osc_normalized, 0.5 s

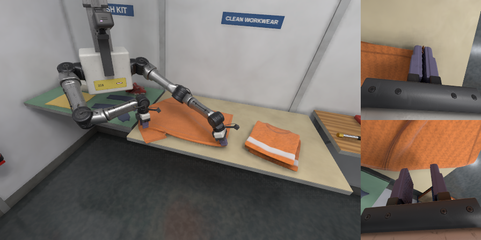R 390 140 866, 0 0 -100, 99 12 0, 32. L 719 548 840, 34 30 -89, 67 -74 0, 3. Base. Camera 1318 -72 1555, -73 38 -57, 43 90 5

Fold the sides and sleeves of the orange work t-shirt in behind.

[0.206, 0.008, -0.009, -0.002, 0.007, -0.529, 0.33, 0.000, 0.000, 0.000, 0.000, 0.000, 0.000, 1.00, 0.000, 0.000, 0.000]
